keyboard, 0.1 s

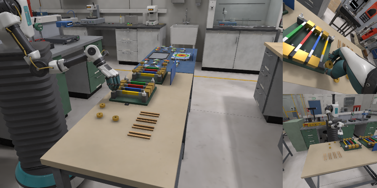R -168 447 1041, 0 100 1, 90 1 -43, 24, tips 15 28 124, 22 67 126, 4 67 125, -12 61 122, -28 63 109. Base. Camera 1381, -1 43 90, 100 1 0

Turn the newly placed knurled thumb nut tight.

> e12 x15
